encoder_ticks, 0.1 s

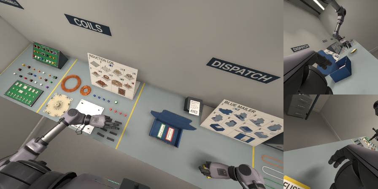R joints -39 60 101 95 -68 -124, 153 -450 957, 8 4 -100, -39 92 1, 73, tips 15 3 124, 24 90 126, 5 91 125, -11 40 66, -27 37 60. L joints -33 45 110 117 -62 -101, 219 236 1023, 9 -55 -83, -15 81 -56, 96, tips 15 12 123, 26 -105 124, 5 -106 125, -11 -40 66, -27 -37 60. Torso joints 700. Base. Camera 214 16 1788, 35 10 -93, 28 -96 0
1607,2731,3192,3128,1279,639,73,15,3,124,24,90,126,5,91,125,-11,40,66,-27,37,60,1673,2563,3295,3377,1345,902,96,15,12,123,26,-105,124,5,-106,125,-11,-40,66,-27,-37,60,700,0,0,2048

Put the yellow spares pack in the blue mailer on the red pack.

1629,2727,3099,3123,1214,502,73,15,4,124,24,90,126,5,91,125,-11,40,66,-27,37,60,1674,2564,3295,3377,1345,902,96,15,13,123,25,-105,125,5,-106,126,-11,-40,66,-27,-37,60,700,0,0,2048
